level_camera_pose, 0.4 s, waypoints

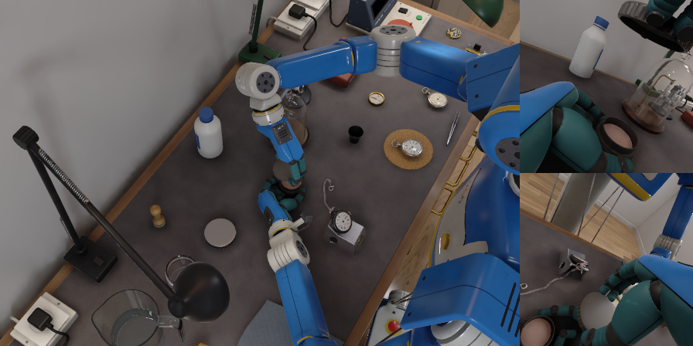R 52 1157 737, 0 100 0, 49 0 -87, 51, tips 15 11 125, 23 77 126, 7 77 125. L 61 1294 774, 48 36 80, 86 0 -52, 36, tips 16 -10 124, 15 -76 125, 6 -45 62. Camera 1309, -1 85 53, 100 1 0
R513789434500600500549500413051t500500500i500500500m500500500 L515824444548536580586500448036t500500500i500500500m500500500

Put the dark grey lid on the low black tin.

R511802428500600500549500413036t501522497i498487498m500491498 L511824431549535580585500448021t502471495i503528493
